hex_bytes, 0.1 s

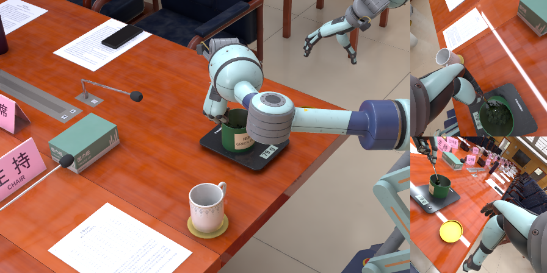R 309 1076 1662, 1 100 0, -92 1 40, 96, tips 15 -21 117, 21 115 119, 4 116 120, -13 115 117. L -6 1126 1467, 24 88 40, 46 -47 76, 0, tips 16 -41 123, 17 -53 125, 7 -45 63, -10 -44 56. Camera 2041, -3 63 78, 100 5 0

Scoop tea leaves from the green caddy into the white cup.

8008008008008008000008008008008008008008008008008008008007F47F585F7C97FE7E0FF4800800800800800800800800800800800800
